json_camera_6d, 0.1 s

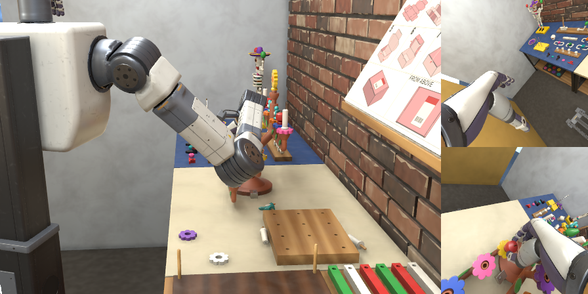R 31 38 1585, 3 96 27, -55 -21 81, 13, tips 15 27 124, 15 65 124, 7 45 63, -10 42 56, -22 41 51. L -566 -448 1620, 1 96 28, -27 27 -93, 96, tips 15 12 123, 21 -106 124, 4 -106 125, -13 -107 122, -28 -104 102. Base. Camera 601, -1 -96 -28
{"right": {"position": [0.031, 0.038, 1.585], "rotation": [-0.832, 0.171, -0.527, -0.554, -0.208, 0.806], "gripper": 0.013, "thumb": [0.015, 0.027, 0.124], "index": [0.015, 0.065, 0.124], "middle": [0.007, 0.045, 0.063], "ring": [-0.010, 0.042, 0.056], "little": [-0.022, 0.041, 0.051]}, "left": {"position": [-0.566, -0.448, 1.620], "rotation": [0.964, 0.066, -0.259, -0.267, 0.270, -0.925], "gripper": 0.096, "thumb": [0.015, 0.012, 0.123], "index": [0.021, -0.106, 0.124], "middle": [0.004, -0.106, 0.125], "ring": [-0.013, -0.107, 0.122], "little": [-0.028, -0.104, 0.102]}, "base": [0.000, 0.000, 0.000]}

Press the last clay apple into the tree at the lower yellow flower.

{"right": {"position": [0.031, 0.044, 1.587], "rotation": [-0.832, 0.170, -0.528, -0.554, -0.208, 0.806], "gripper": 0.000, "thumb": [0.019, 0.066, 0.107], "index": [0.022, 0.031, 0.108], "middle": [0.007, 0.044, 0.063], "ring": [-0.011, 0.043, 0.056], "little": [-0.021, 0.041, 0.052]}, "left": {"position": [-0.565, -0.448, 1.621], "rotation": [0.964, 0.066, -0.259, -0.267, 0.270, -0.925], "gripper": 0.096, "thumb": [0.015, 0.012, 0.123], "index": [0.021, -0.106, 0.124], "middle": [0.004, -0.106, 0.125], "ring": [-0.013, -0.107, 0.122], "little": [-0.028, -0.104, 0.102]}, "base": [0.000, 0.000, 0.000]}
